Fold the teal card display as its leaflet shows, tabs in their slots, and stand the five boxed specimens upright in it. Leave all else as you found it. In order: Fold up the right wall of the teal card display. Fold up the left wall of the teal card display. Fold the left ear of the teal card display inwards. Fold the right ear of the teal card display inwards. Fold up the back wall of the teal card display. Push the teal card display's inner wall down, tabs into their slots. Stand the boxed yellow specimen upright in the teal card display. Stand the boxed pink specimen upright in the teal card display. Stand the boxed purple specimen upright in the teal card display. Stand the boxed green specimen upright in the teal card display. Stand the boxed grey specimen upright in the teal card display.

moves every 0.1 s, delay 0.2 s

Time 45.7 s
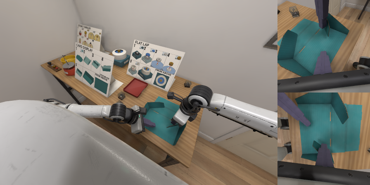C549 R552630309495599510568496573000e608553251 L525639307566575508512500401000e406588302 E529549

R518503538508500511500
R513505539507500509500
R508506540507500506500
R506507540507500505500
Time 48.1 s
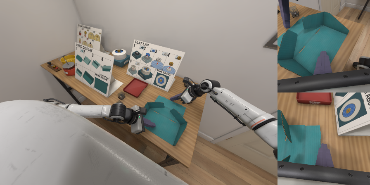C549 R562635354466586538569496573000e598565256 L525639307565575508512500401000e406588302 E529549

R493488490
R500500501
R508515513
R508525514
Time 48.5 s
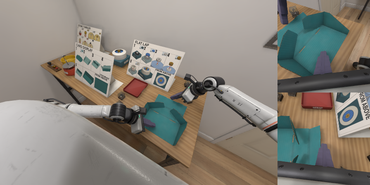C549 R560630352465586538569496573000e601563255 L525639307565575508512500401000e406588302 E529549

R504526508
R500517500
R497505495
R495492493498499500500
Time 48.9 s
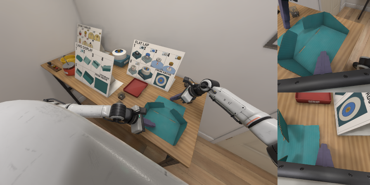C549 R562639355464586537568497573000e595566258 L525639307566575508512500401000e406588302 E529549

R493483490496496502500
R490478486497495502500
R487477482498494501500
R485477479499493500500
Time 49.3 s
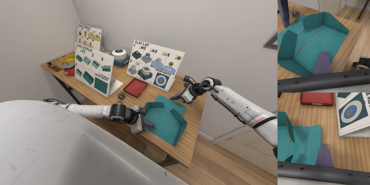C549 R560634352463586534566499575000e597565257 L525639307566575508512500401000e406588302 E529549

R484478478499493501514
R484479476498494502509
R484480476496495503539
R485485478493496504500
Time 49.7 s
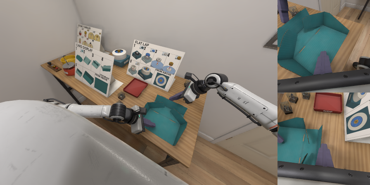C549 R554623344460586530559500581000e604561253 L525639307566575508512500401000e406588302 E529549

R486490480492498506540
R487498481492499506540
R487505482492499505540
R488510482493500504540
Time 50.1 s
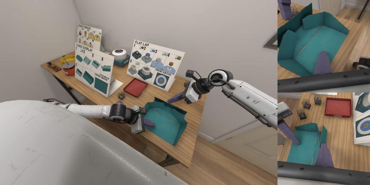C549 R548617334453586520555511583000e607558251 L525639307566575508512500401000e406588302 E529549

R488512482496500503536
R490513485498500502500
R492513489499500501497
R494513491
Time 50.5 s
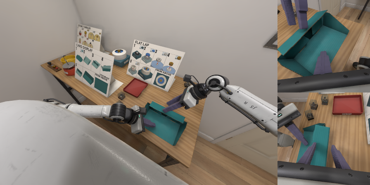C549 R542621325448584513554521582056e608562248 L525639307566575508512500401000e406588302 E529549

R496513494500500499494
R498513497
R499512499
R500508500
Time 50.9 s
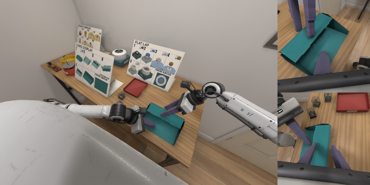C549 R540626322448585513554521582056e608564247 L525639307566575508512500401000e406588302 E529549

hold
hold
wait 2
R501506502503500499491
R501511502505500497483
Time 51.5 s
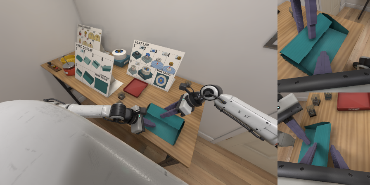C549 R539628322448585512554521582050e608565246 L525639307566575508512500401000e406588302 E529549

R502514502506500495500
R501515502507500495493e504500495
R502513503508500495500
R502511503507500495482
